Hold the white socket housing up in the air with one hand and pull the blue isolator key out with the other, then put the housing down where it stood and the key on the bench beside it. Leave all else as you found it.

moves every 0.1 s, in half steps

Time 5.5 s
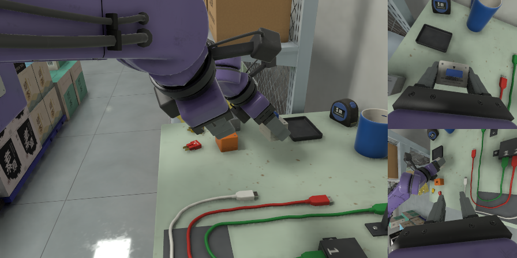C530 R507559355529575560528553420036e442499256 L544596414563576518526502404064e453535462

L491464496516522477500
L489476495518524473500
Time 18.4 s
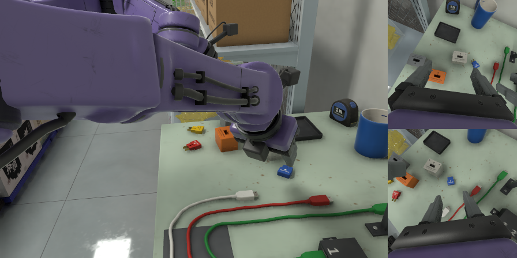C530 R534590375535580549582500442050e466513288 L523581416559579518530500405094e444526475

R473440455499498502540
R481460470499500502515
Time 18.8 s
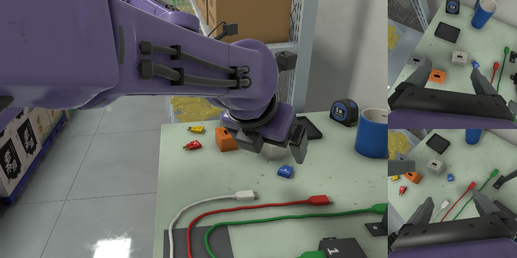C530 R530581369535580549582500443094e462508281 L523580416559579519530500405094e444526475

hold
hold
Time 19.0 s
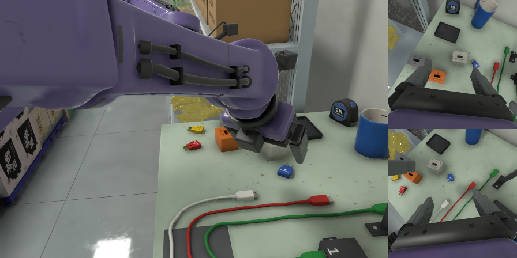C530 R530581369534580549582500443094e462508280 L523581416559579519530500405094e444526475

hold
hold
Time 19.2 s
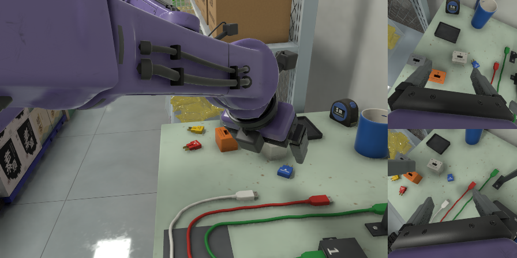C530 R530581369534580549582500443094e462508280 L523581416559579519530500405094e444526475

hold
hold
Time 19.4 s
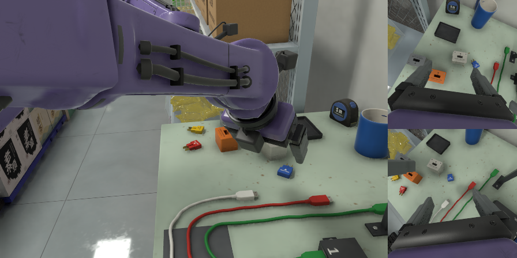C530 R530581369534580549582500443094e462508280 L523580416559579519530500405094e444526475

hold
hold
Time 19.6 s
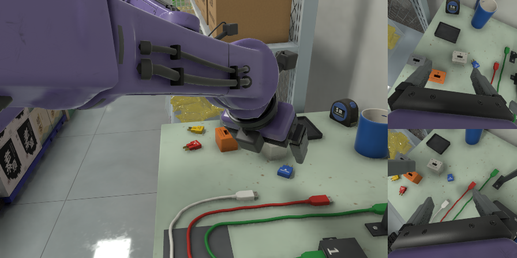C530 R530581369534580549582500443094e462508280 L523581416559579519530500405094e444526475

done
